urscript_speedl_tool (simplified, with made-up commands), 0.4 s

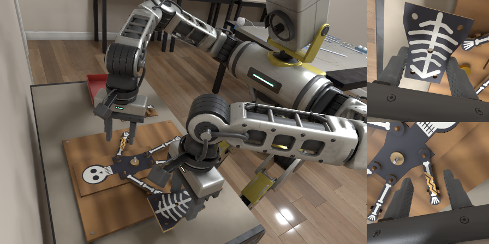R -85 419 463, 0 100 0, -100 0 3, 45. L 76 411 292, 0 100 1, -49 -1 87, 55. Base. Camera 483, 11 59 80, 98 -18 0

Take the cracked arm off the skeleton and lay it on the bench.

right: speedl(in_tool([-0.031, -0.002, 0.045, 0.00, 0.00, 0.02]), a=5)
right: rq_move(169)
left: speedl(in_tool([0.000, 0.000, 0.000, 0.00, 0.00, 0.00]), a=5)
left: rq_move(151)
set_base([0.000, 0.000, 0.000])
